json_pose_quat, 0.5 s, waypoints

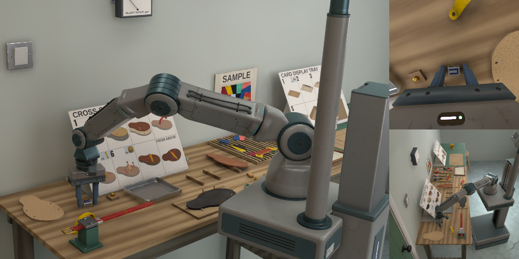R 670 197 12, 1 0 -100, 49 87 0, 41. Base. Camera -523 1420 837, 51 -80 -32, -83 -55 4
{"arm": {"position": [0.670, 0.197, 0.012], "rotation": [0.004, 0.251, 0.968, 0.000], "gripper": 0.041}, "base": [0.000, 0.000, 0.000]}

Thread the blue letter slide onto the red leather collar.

{"arm": {"position": [0.670, 0.197, 0.014], "rotation": [0.004, 0.251, 0.968, 0.004]}}
